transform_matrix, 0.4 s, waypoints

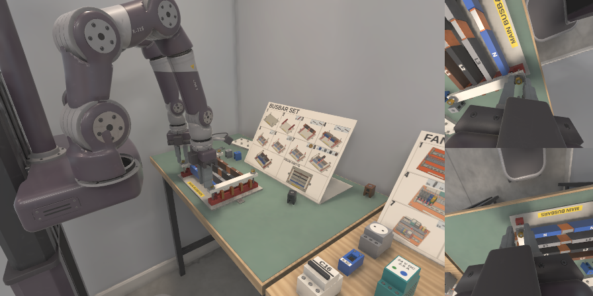R 337 -100 962, 0 0 -100, 1 100 0, 22. L 362 149 946, 1 -1 -100, -85 53 -1, 21. Base. Camera 33 -725 1361, 48 79 -38, 84 -53 -6
right matrix: -1.000 0.013 0.002 0.337 0.013 1.000 0.000 -0.100 -0.002 0.000 -1.000 0.962; gripper: 0.022
left matrix: -0.525 -0.851 0.008 0.362 -0.851 0.525 -0.008 0.149 0.003 -0.011 -1.000 0.946; gripper: 0.021
base: 0.000 0.000 0.000

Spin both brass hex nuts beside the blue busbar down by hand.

right matrix: -1.000 0.013 0.001 0.336 0.013 1.000 0.000 -0.100 -0.001 0.000 -1.000 0.962
left matrix: -0.325 -0.946 0.002 0.361 -0.946 0.325 -0.007 0.150 0.006 -0.004 -1.000 0.977
